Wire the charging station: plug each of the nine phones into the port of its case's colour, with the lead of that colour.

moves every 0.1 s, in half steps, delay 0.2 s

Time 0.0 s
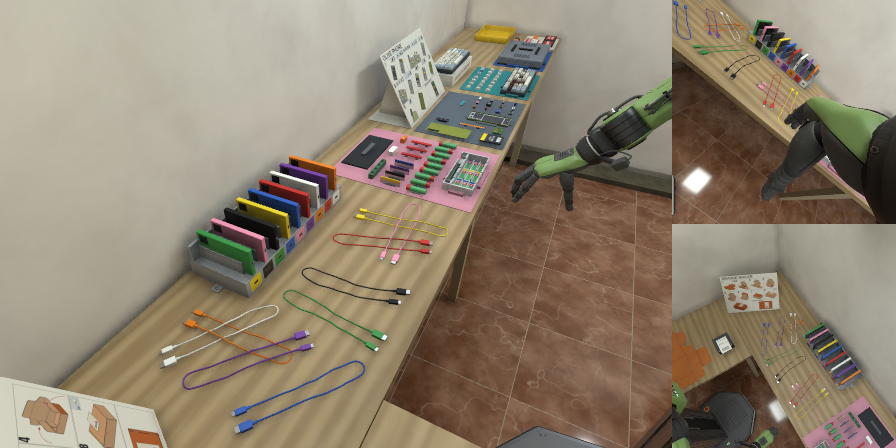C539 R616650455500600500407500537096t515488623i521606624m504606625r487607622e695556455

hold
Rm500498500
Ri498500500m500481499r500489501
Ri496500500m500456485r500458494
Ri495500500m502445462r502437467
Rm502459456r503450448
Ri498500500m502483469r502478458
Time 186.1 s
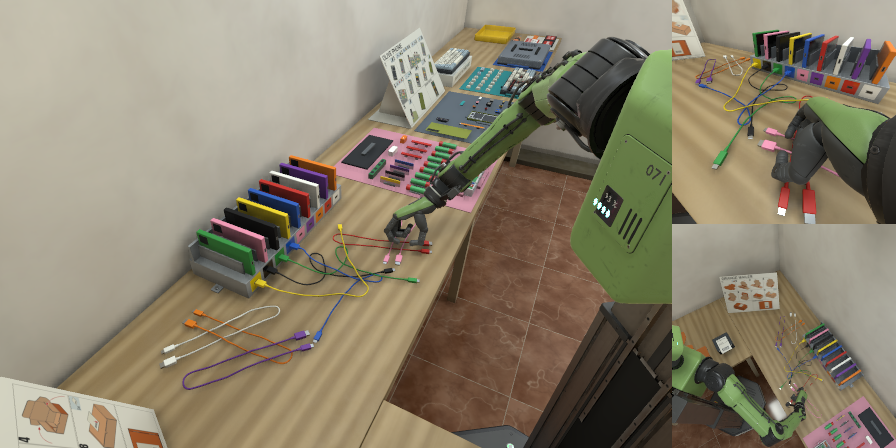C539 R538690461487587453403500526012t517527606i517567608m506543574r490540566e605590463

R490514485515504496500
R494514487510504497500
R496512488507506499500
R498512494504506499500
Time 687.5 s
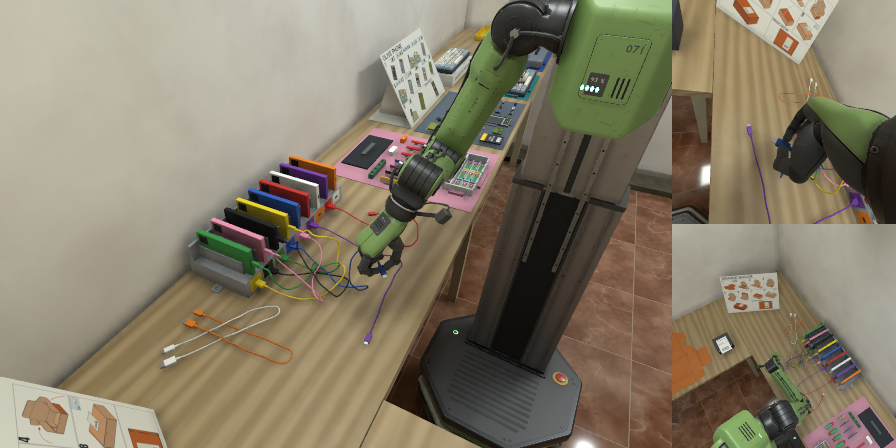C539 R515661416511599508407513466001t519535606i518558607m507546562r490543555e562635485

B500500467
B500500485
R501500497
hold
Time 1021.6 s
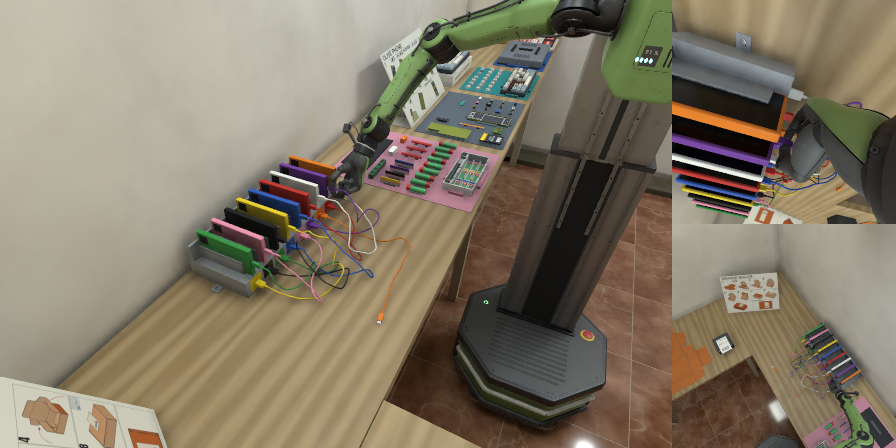C539 R490673504428515432517598504000t517538606i518559607m506545563r490543556e567587553

R497500503
R497500503498500500500
hold
hold
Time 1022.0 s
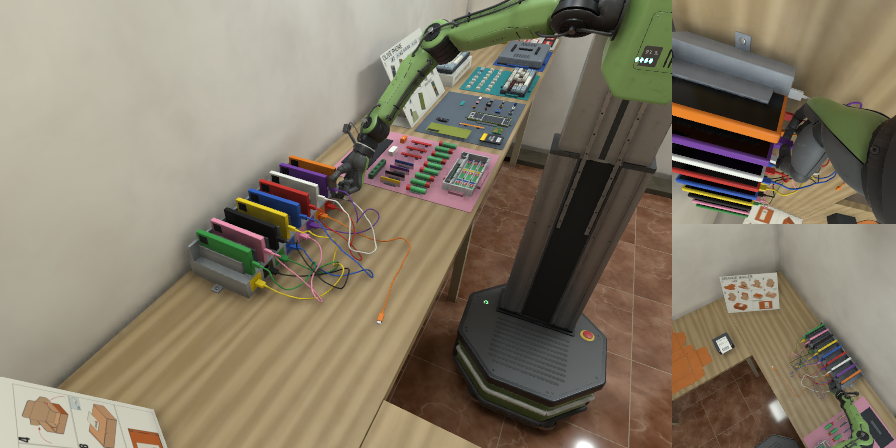C539 R490673504428514432517598503000t517538605i520559607m506545563r490543556e567588553

hold
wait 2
R498500502502500502500
R500500500506500501500
R504500499509500502500
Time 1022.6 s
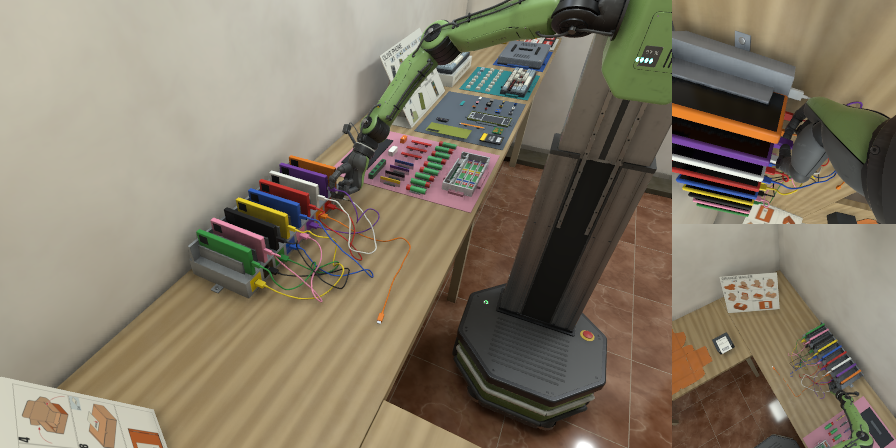C539 R490673504428514432517599503000t517538606i520559607m506545563r490543556e567588553

R506500499509500502500
R505500497t503514492i502487493
R507498496502500500500t502509495i500491496r500501500
Rt502506497i501494498
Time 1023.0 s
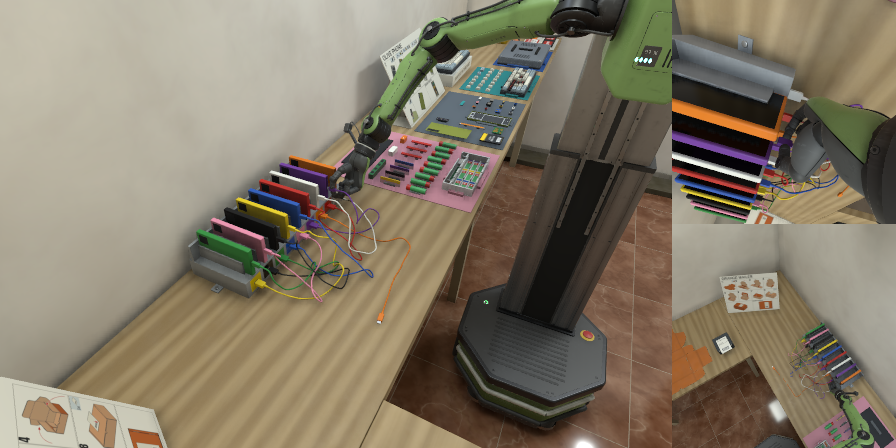C539 R490673504427517433516598508000t517538606i518558607m506545563r490543556e567586553

hold
Ri501494497
hold
hold
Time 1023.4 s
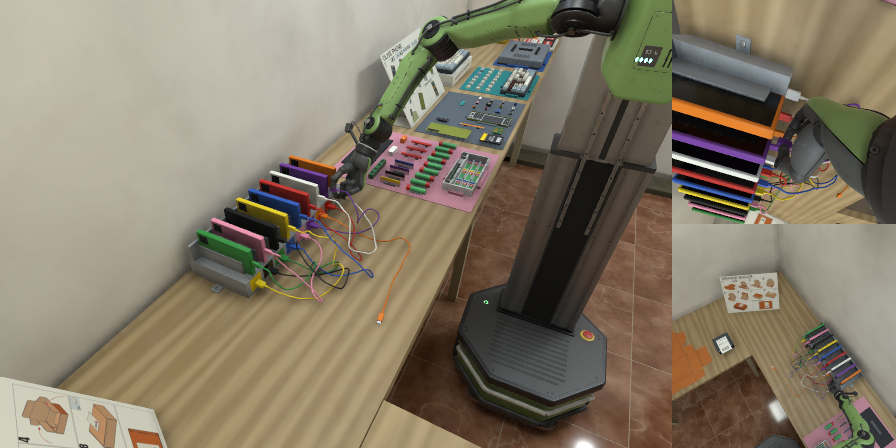C539 R491673503428518433517598508000t518537606i518559608m506545563r490544556e566586553

R500500498500500502500
R500502498501500504500
R500502498
R498500500
R496500501498500502500
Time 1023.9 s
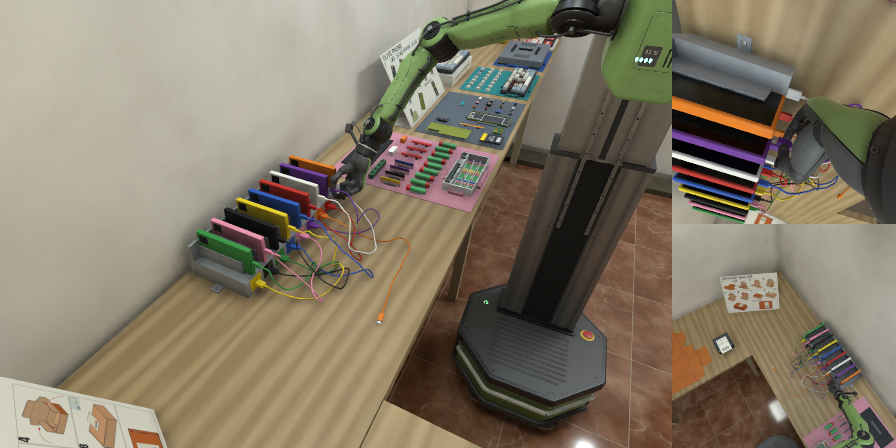C539 R491674503427517433515598509000t518537606i518559608m506545563r490544556e567587553

R496500501
R496500501498500500500
R497498503496500499500
hold
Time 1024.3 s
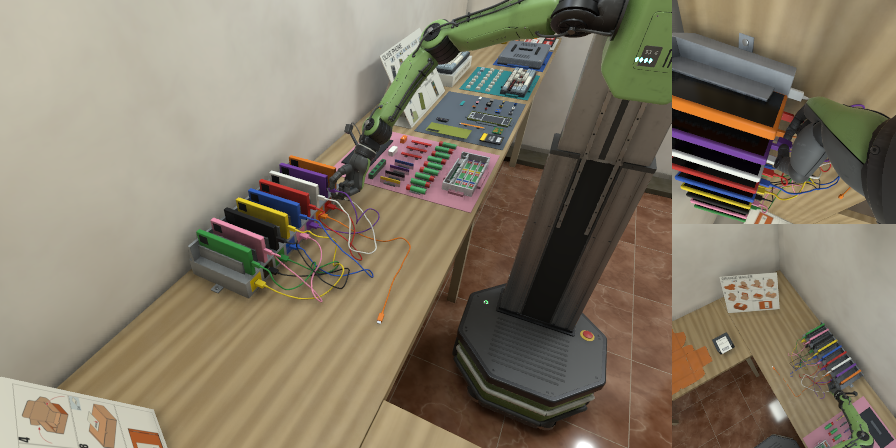C539 R490674503427516433514599508000t518537606i518559608m506545563r490544556e567588553

R497498503t501509495i502492495
R497500503498500500500t501510494i502490494
Rt501512494i502489494
Rt502513493i502487493
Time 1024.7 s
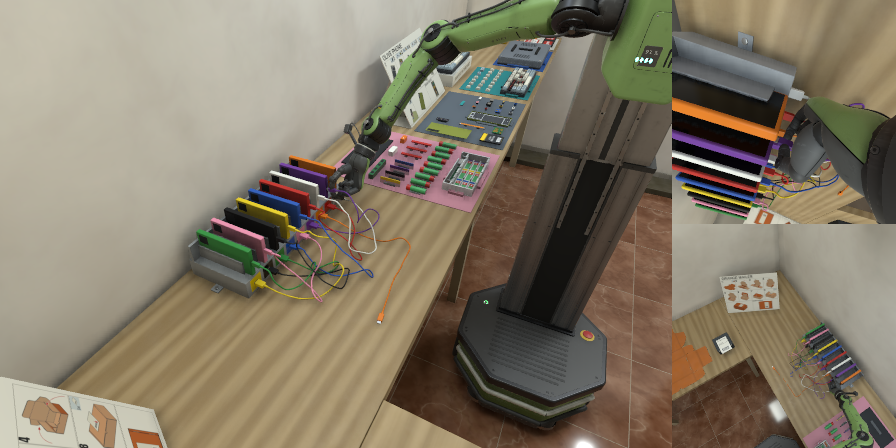C539 R490674503427514433515599505000t517537605i518559607m506545563r490544556e567588553

Rt503514492i503486492
Rt503515491i503485491
hold
Ri503486492
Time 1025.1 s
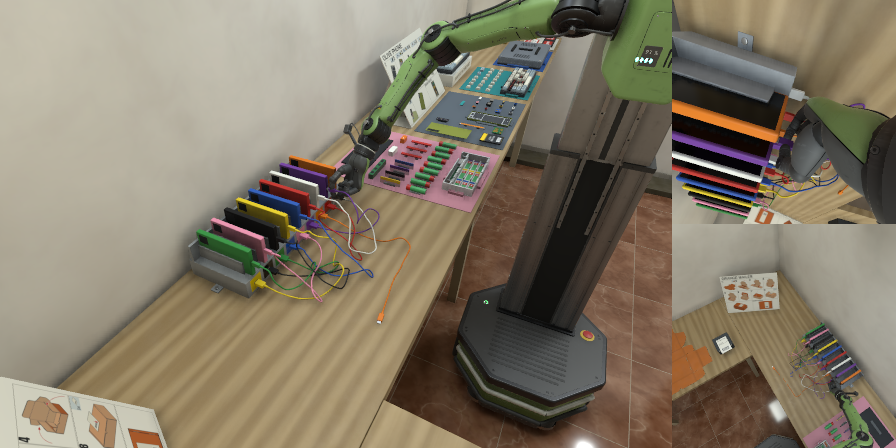C539 R490674504427514433515599505000t517538605i519559607m506545563r490544556e568589553

hold
hold
R500498500502500500500
R504498499504500499500
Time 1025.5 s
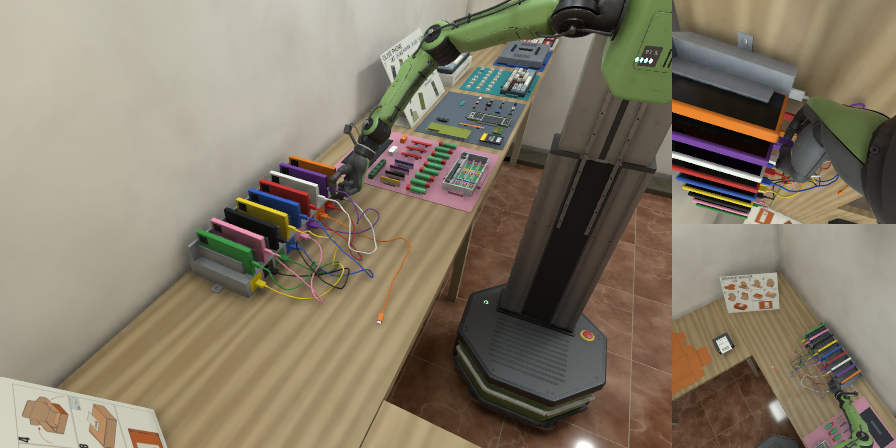C539 R490674504427514433515599505000t517538605i518559607m506545563r490544556e568589553

R505498497506500501500
R507500496506500501500t502511494i502489495
R508498498504500499500t501507497i501494497
Rt501506497
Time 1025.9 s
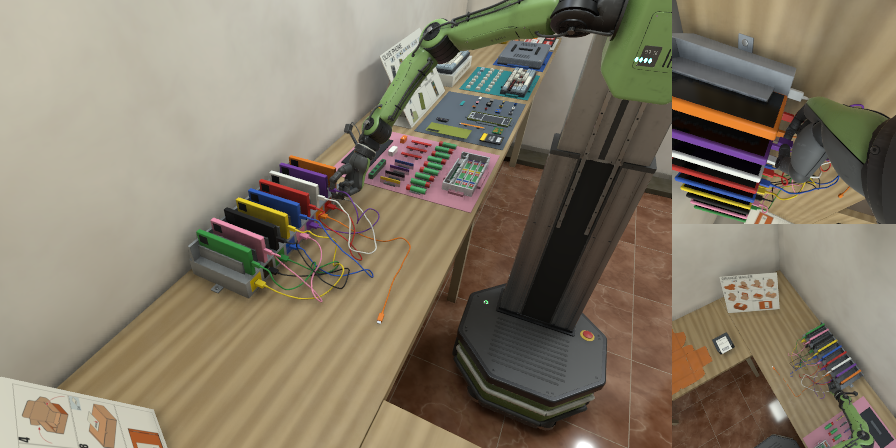C539 R490674503427517433515599509000t517537605i518558607m506545563r490544556e567587553

R498498502i501494497
hold
R497500503
R497500503498500502500
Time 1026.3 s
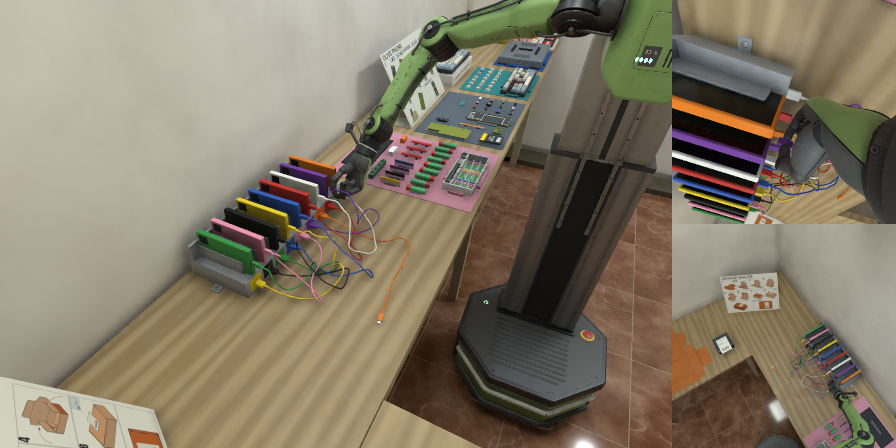C539 R491674504427518434515598509000t517537606i518559607m506545563r490544556e566586553

R497500503
R496498501498500500500
R498500500498500500500
R498500500
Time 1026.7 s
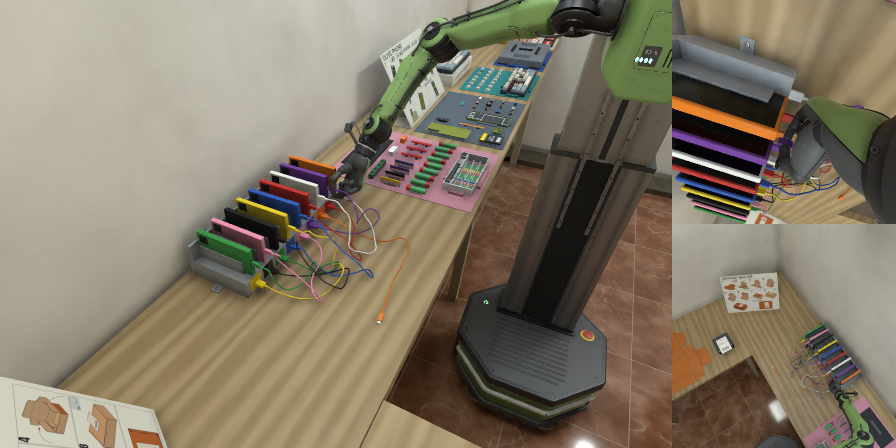C539 R490673504427516433515599508000t517537606i518559607m506545563r490544556e567587553

R498500500498500500500
R498500500496500501500
Rt502509496i501492496
R498500502t503510495i502491495
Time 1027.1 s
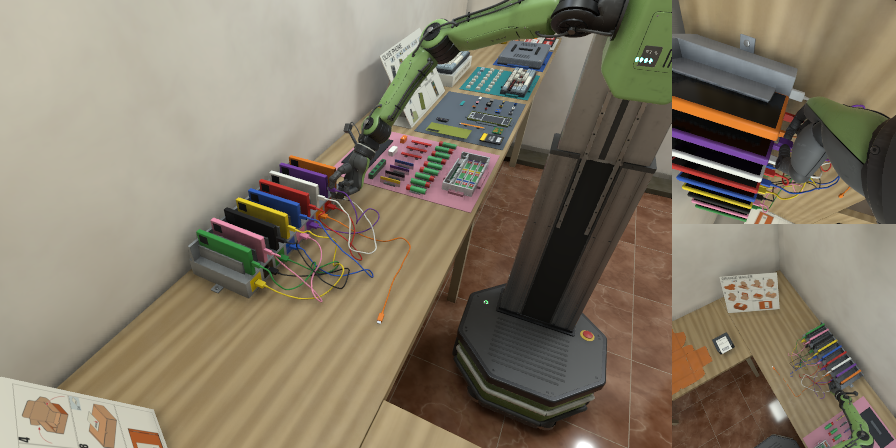C539 R490674504427515433514599506000t517537606i518559607m506545563r490544556e567588553

Rt503512494i502489495
Rt503513493i503488494
Rt503515492i503487493
Rt503515491i501486491
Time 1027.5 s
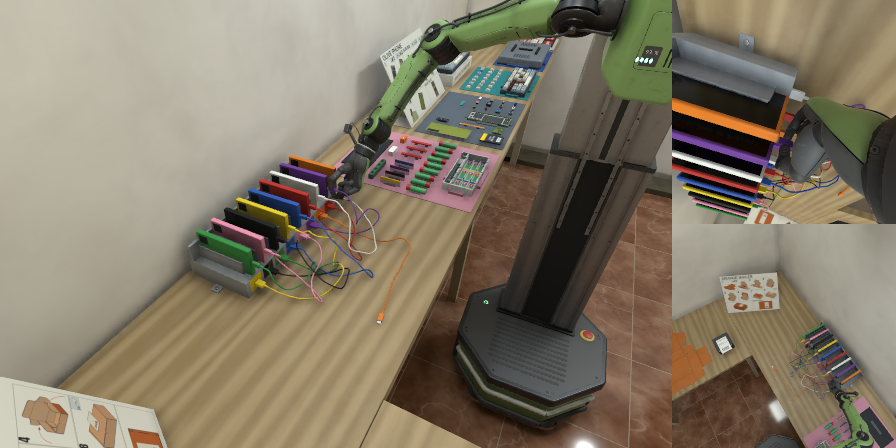C539 R490674504427515433514599506000t517538605i520558607m506545563r490544556e567588553

Ri500485491
hold
hold
hold
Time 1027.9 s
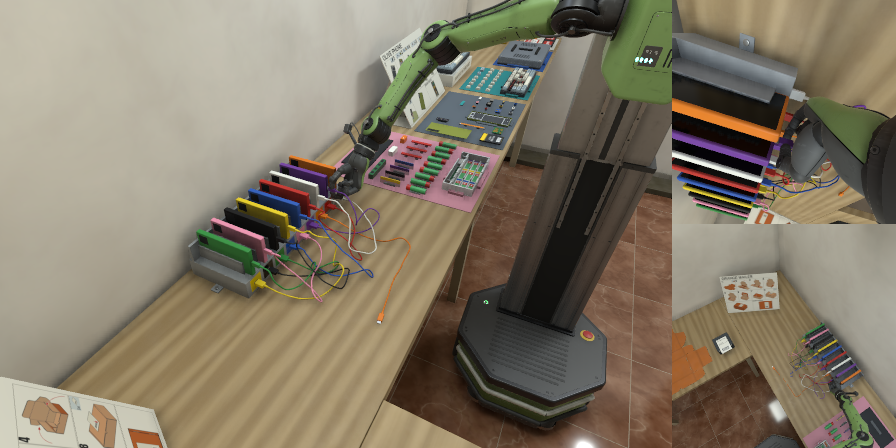C539 R489674504427515433514599506000t517538605i518558607m506545563r490544556e567588553

R498498500495500497500
R498496502490500494500
R498496502489500494500
R498498502489500494500
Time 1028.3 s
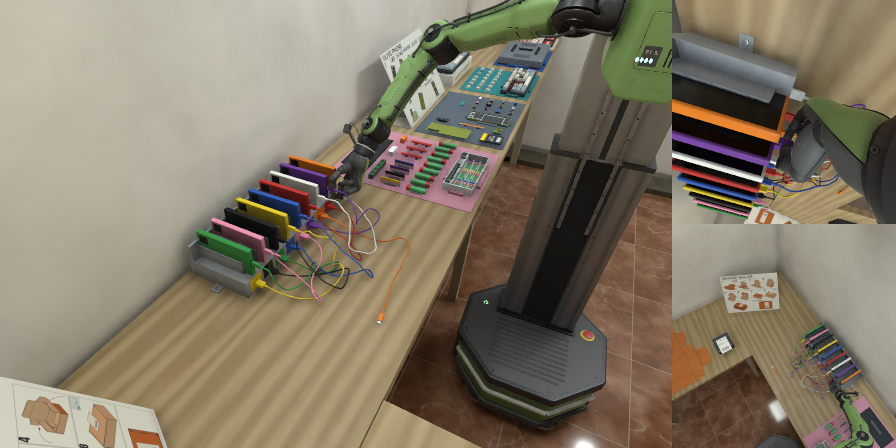C539 R489673504428514433516599503000t517538605i518558607m506545563r490544556e567588553

R498498502
hold
hold
R497500503502500502500
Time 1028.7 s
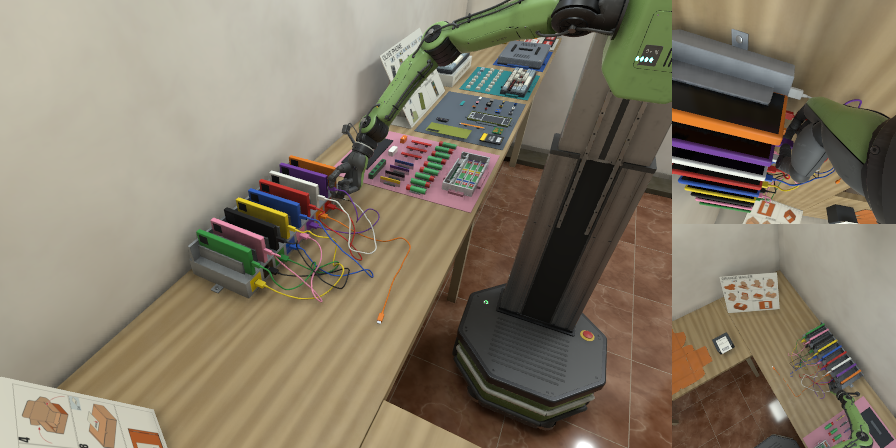C539 R489673504428513432519598498000t517538605i518559607m506545563r490544556e568589553

hold
R497500503502500502500
R497500503502498502500
hold
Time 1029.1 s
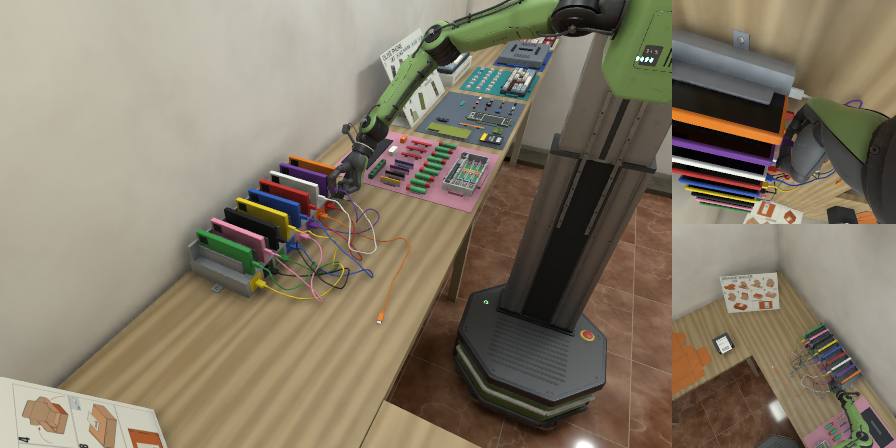C539 R489673504428513432518598499000t517538605i518559607m506545563r490544556e568589553

hold
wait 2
R496500501502500502500t505517490i504483489
R497500503504500501500t505518489i504482488
R497500503504500501500
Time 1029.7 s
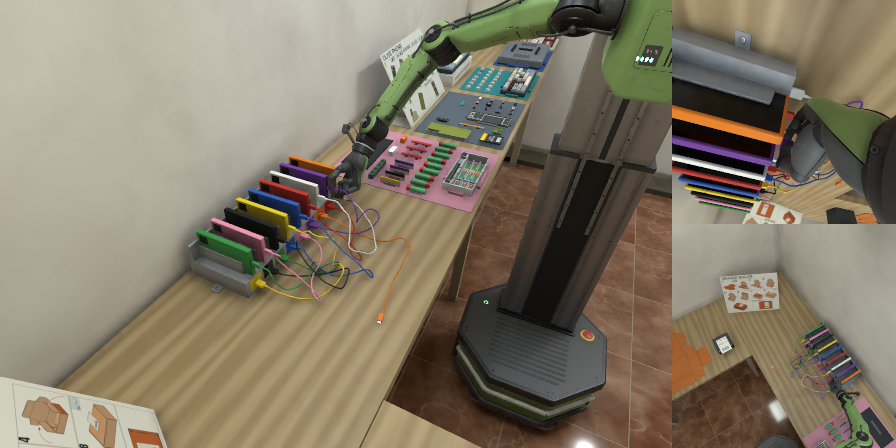C539 R489673504428513432517599500000t517538605i518559607m506545563r490544556e568589553

hold
R495502503500500502500
R493502506
hold
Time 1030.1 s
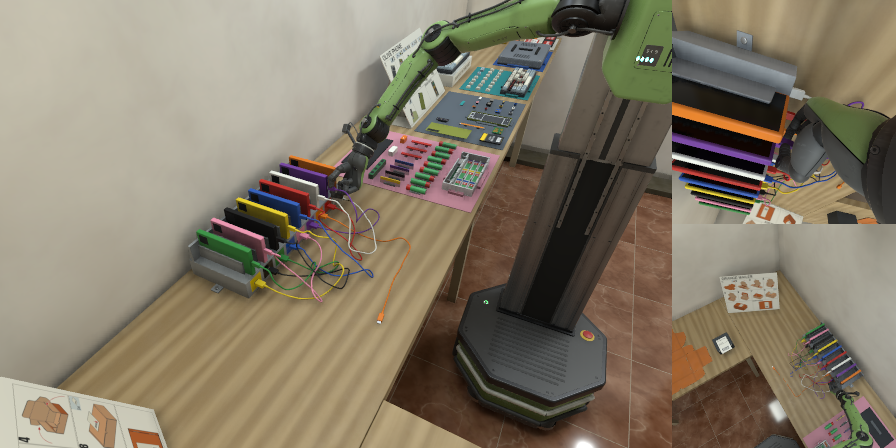C539 R489673504428513432516599501000t518538605i519558607m506545563r490544556e568589553

hold
hold
hold
hold
R495500505t504520488i504481487
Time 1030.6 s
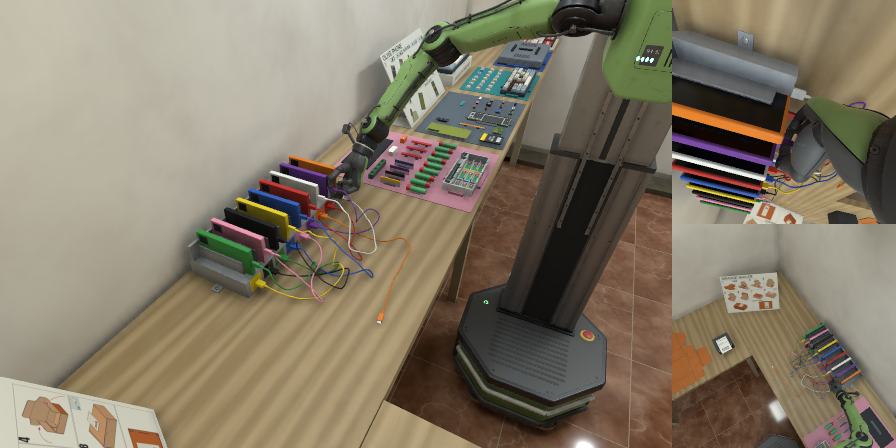C539 R489673504428512432516599501000t518538605i518558607m506545563r490544556e568589553

Ri504480487
R493500508i505480486
R492500508500500500500
R492500508498500502500
R492500508
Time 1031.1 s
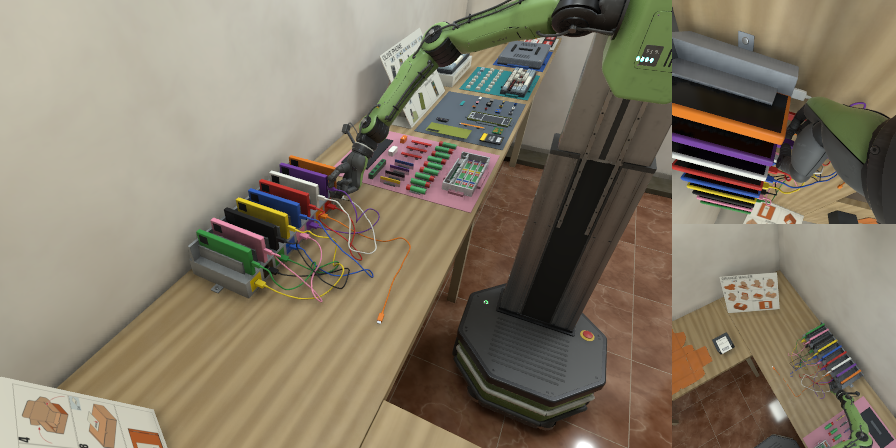C539 R489673505428512432516599501000t517539605i518559607m506545563r490544556e568589552

R492500508
hold
R491500506500500500500
hold
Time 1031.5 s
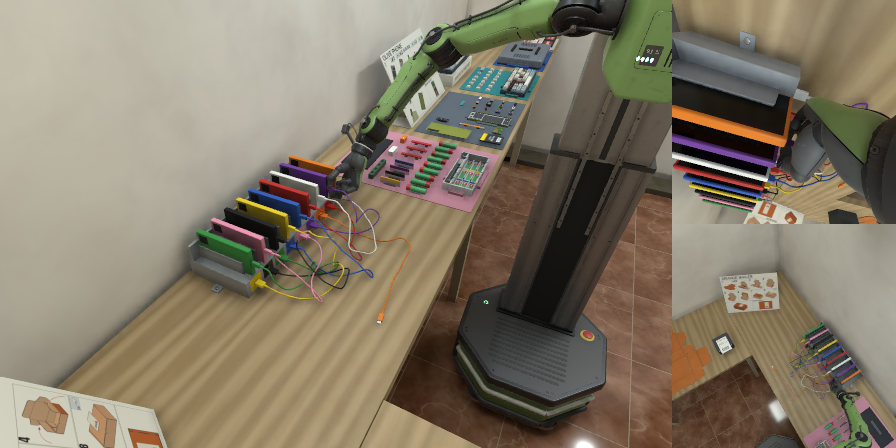C539 R488673505427511432515599500000t516539604i518559607m506545563r490544556e568591552

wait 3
R498500502t503511495i502489494
R502500498502498498500t500500501i500499500
R503500497t500499500i500501500
R504500499t500497501i500502500
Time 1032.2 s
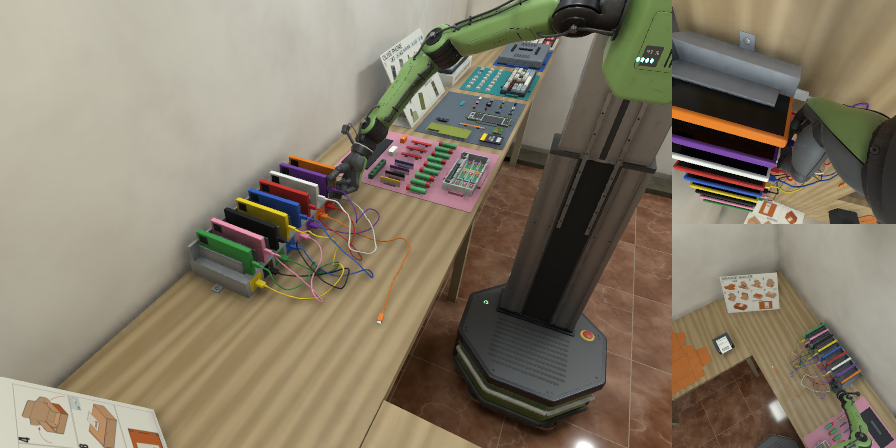C539 R488673505427511432515599500000t516538605i518559607m506545563r490544556e568590552

R506498501502498498500t500497500i500503499
R511496502501496496500t500494501i499505500m500499503r500499502
R518496506502492491500t501493501i499505500m500499507r500499505
R525496511501488487500t502494501m500498507r500499505
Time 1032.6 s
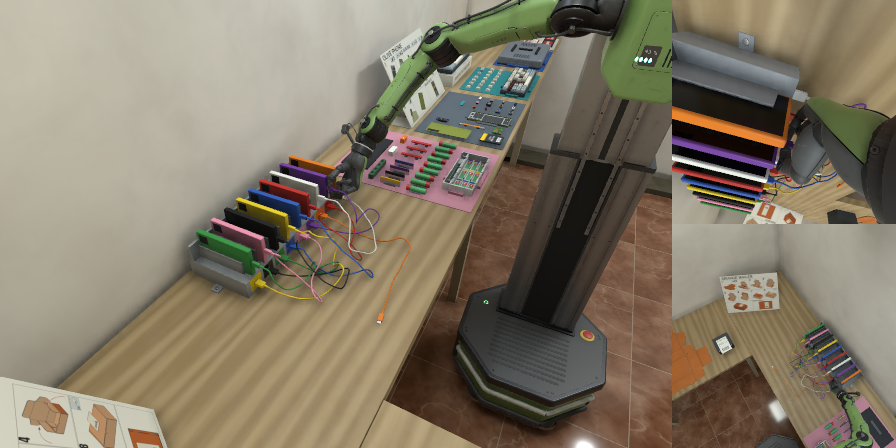C539 R489673505429513431517598501005t515534606i518563607m506545563r490543556e568588553

R534490515494478481500t502497500m500500506r500499505
R540482516487472476500m500500505r500499505
R539468510476470475500r500498504
R536456496466474475500t500499500i500500501r500499503
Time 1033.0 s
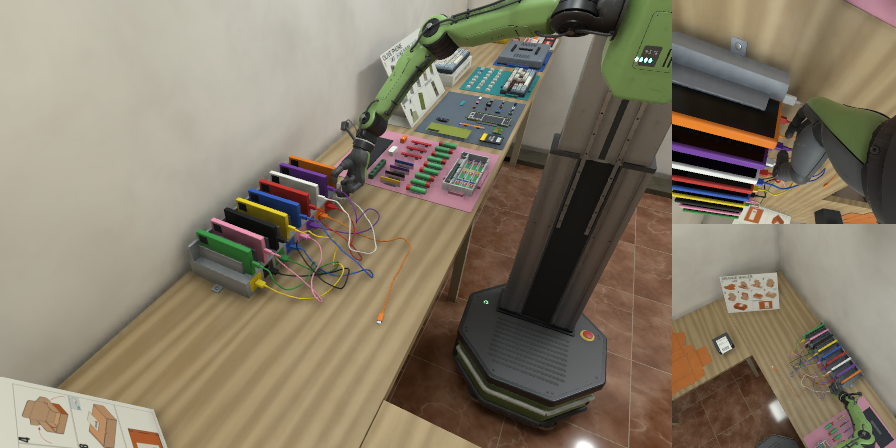C539 R495672507439518423527596501012t517528607i517566607m506543571r490542562e565582554

R529452483462480476500m500500501
R523456476465488479500
R518466478470492484500
R515474482477494487500
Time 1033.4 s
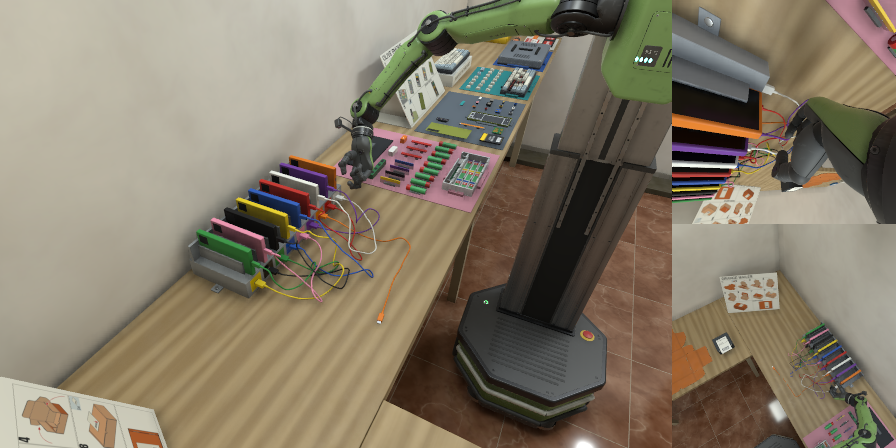C539 R502663505455509411545588486012t517527606i517567608m506543574r490541566e565583553

R508484490
R503494497495498497500
hold
hold
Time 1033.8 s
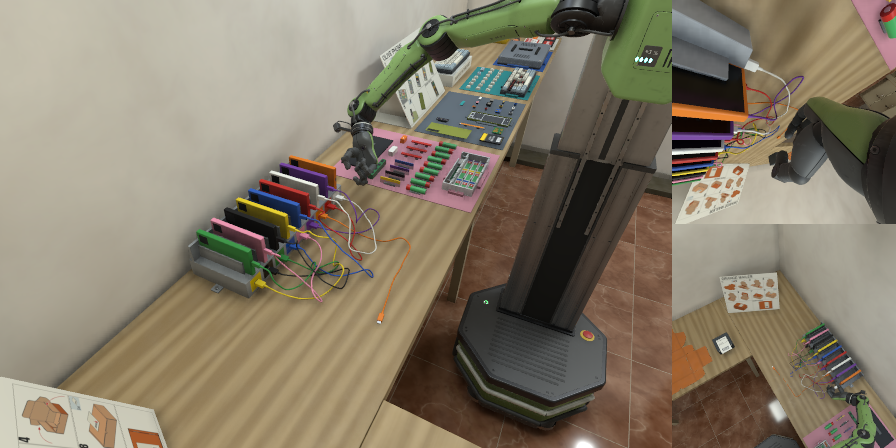C539 R505658502458500409552582476012t517527606i517567608m506543574r490541566e566585553

B500500501
B500500507
B500500520
R500500498 B500500537
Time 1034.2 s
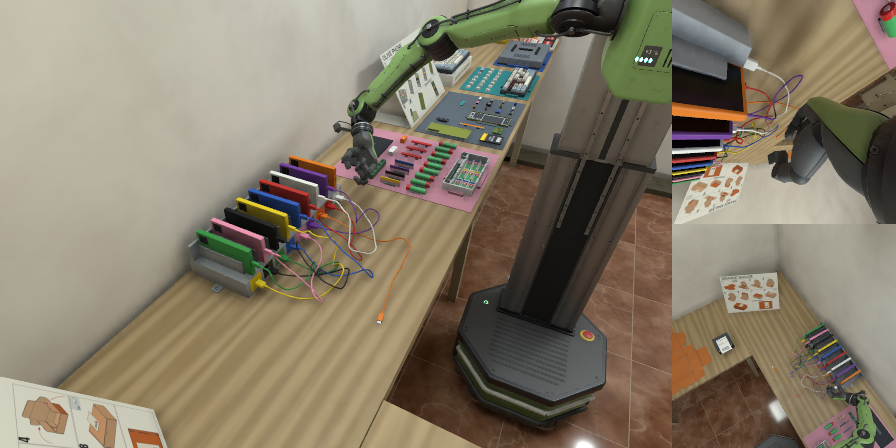C539 R505658501459500409552582476012t517527606i517567608m506543574r490541566e565585552

R499500494 B500500551
B500500562
B500500570
R502498498 B500500575
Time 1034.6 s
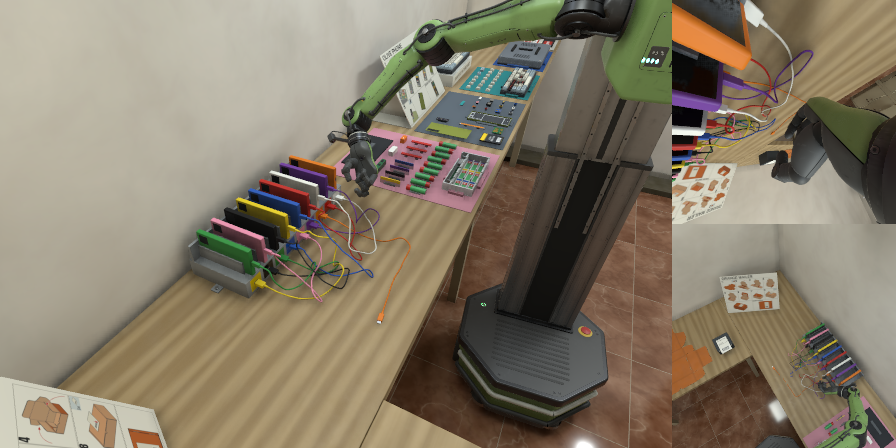C539 R506658479471500404555582483012t517527606i517567608m506543574r490541566e559585537

B500500577
B500500575
R500500500 B500500570
B500500561
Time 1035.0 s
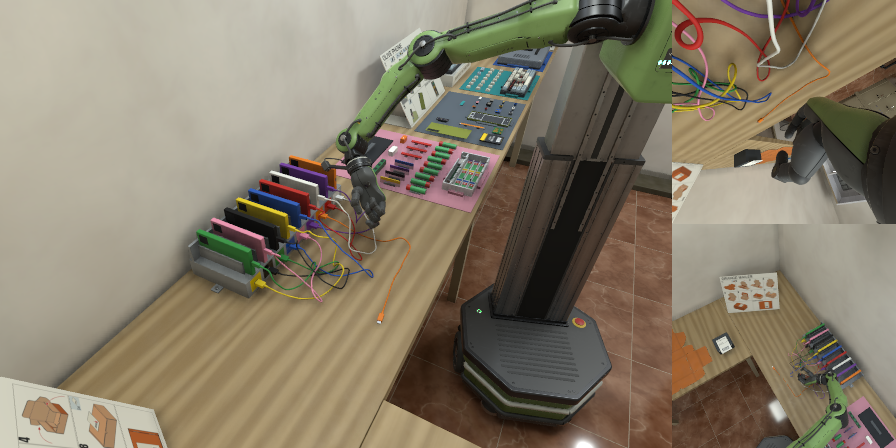C539 R514658443493500400557582496012t517527606i517567608m506543574r490541566e553585512

R500500502 B500500550
B500500536
R499500504 B500500522
hold
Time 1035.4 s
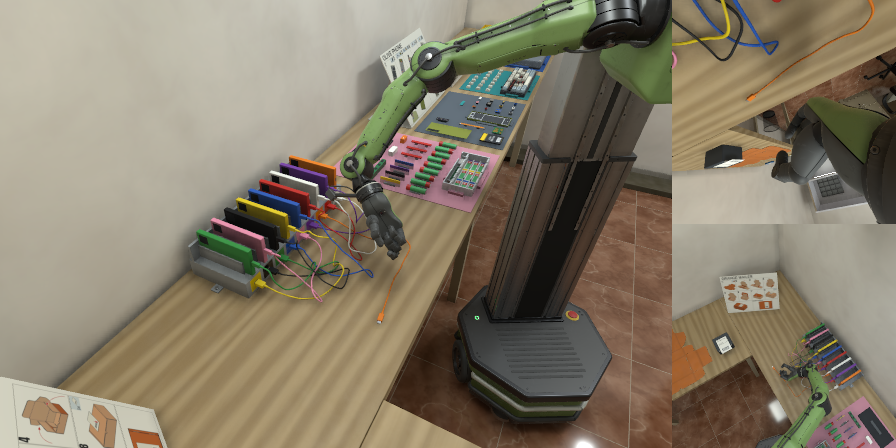C539 R524658418508500400557582505012t517527606i517567608m506543574r490541566e552585494

R499500504
hold
R499500502
hold
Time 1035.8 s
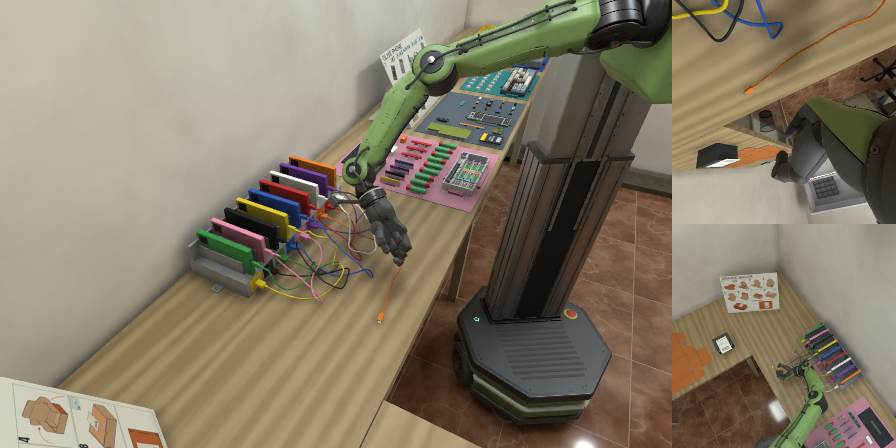C539 R524658418509500400557582505012t517527606i517567608m506543574r490541566e552585492

hold
R500510494509506499500
R498520487520514498500
R500532481530522497500
R502538480537530497500
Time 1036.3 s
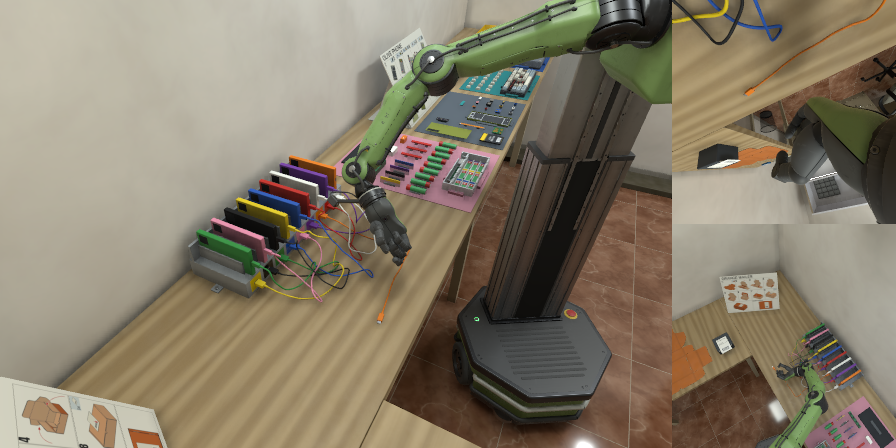C539 R524660418506504400558581507012t517527606i517567608m506543574r490541566e552584492

R504542487537538495500
R504538493535544494500
R504534499531548493500
R503528503526550491500
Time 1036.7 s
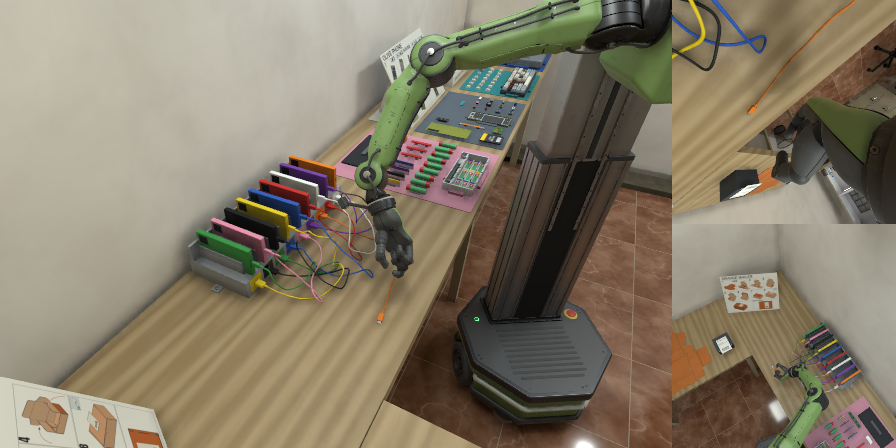C539 R524669415484528405562577512012t517527606i517567608m506543574r490541566e549578490

R501524509520552490500
R500518513516554488500
R500514513512556487500
R502510513508556488500
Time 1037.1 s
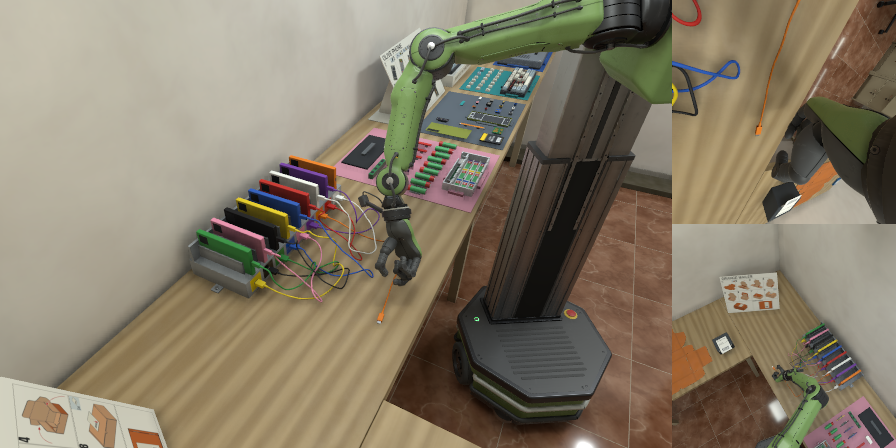C539 R523675416455545423570571501012t517527606i517567608m506543574r490541566e548575488

R502508513504556489500
R500506513499556489500
R501504511495556488500
R503502511493556487500
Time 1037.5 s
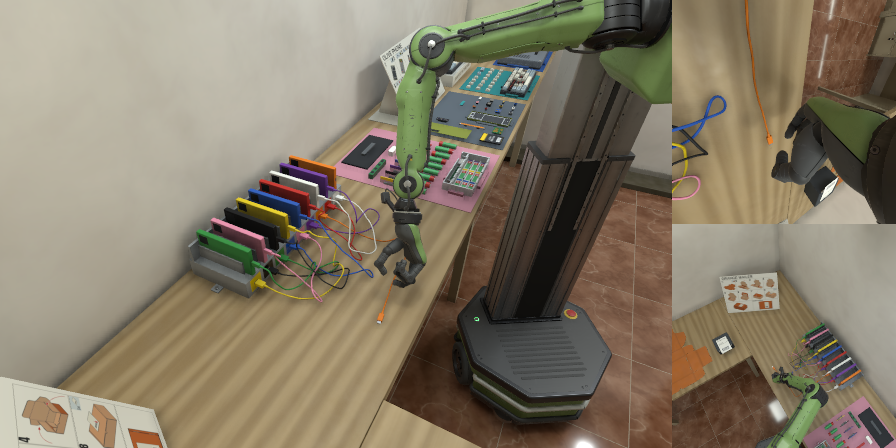C539 R522678420433553448571566475012t517527606i517567608m506543574r490541566e548574488

R503500509492556487500
R503500509489556488500
R504500508487554488500
R505500506485552487500
